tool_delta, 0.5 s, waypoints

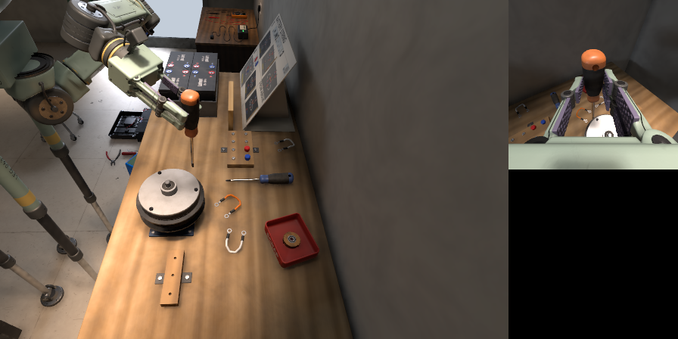R -112 318 443, 80 40 -45, -50 0 -87, 32. Camera 636, 5 73 68, 100 -7 0

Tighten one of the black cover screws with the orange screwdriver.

R487514508506508497468
